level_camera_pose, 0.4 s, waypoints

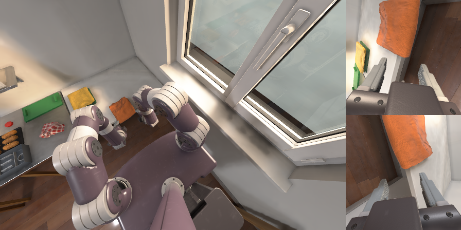R -265 819 411, -60 61 52, -33 -77 54, 66. L -397 819 314, -35 61 71, 44 77 -45, 67. Base. Camera 889, 0 90 45, 100 0 0
R434705353440561552467423554066 L401705328465561571544577455067 B500500500

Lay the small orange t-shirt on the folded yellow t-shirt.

R428716356436522574489403520066 L399716335444522580516597484067
